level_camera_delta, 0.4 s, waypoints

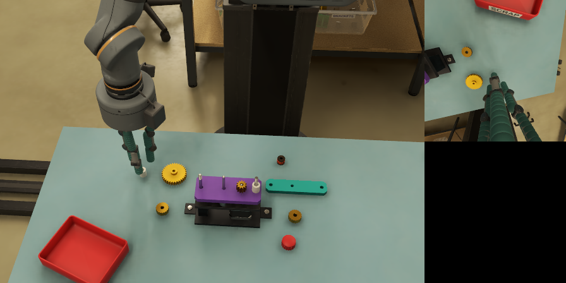R -161 807 648, 1 100 0, -90 1 -43, 26. Base. Camera 857, -2 76 65, 100 2 0

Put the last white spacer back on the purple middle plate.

R500534499500501500500
